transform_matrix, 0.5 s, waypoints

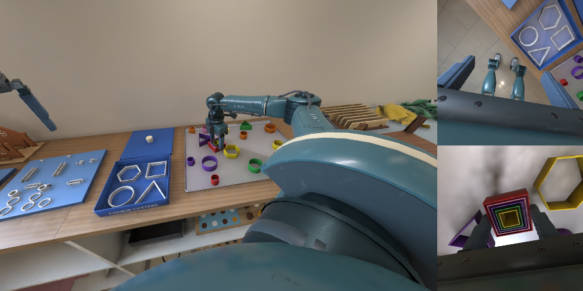R 480 -450 33, 0 0 -100, -98 18 0, 63. L 511 57 323, 0 0 -100, 0 -100 0, 110. Base. Head -46 40. Camera 88 -61 480, 53 -55 -64, -72 -70 0
right matrix: -0.175 -0.985 -0.003 0.480 -0.985 0.175 -0.004 -0.450 0.004 0.002 -1.000 0.033; gripper: 0.063
left matrix: 1.000 0.000 0.000 0.511 0.000 -1.000 0.000 0.057 0.000 0.000 -1.000 0.323; gripper: 0.110
base: 0.000 0.000 0.000
head: -0.799 0.700

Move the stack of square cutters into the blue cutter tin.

right matrix: -0.182 -0.983 -0.003 0.480 -0.983 0.182 -0.004 -0.450 0.005 0.002 -1.000 0.042; gripper: 0.078
